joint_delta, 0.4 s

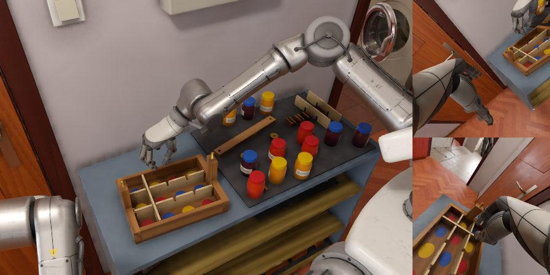R joints 118 25 -109 89 118 -19 4, 648 177 178, 6 5 -100, 31 95 7, 16, tips 16 35 135, 26 67 136, 6 67 135, -11 43 71. L joints 20 79 14 111 88 -87 7, 547 518 265, 0 0 -100, -94 34 0, 104, tips 9 10 133, 25 -112 135, 7 -113 135, -11 -113 131. Torso joints 636. Base. Camera 18 555 944, 55 -49 -68, -65 -76 2

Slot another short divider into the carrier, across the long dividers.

R474640501611500488424499t500499500i500500500m500500500r500500500 L501501500499501499499500 T499 B500500500
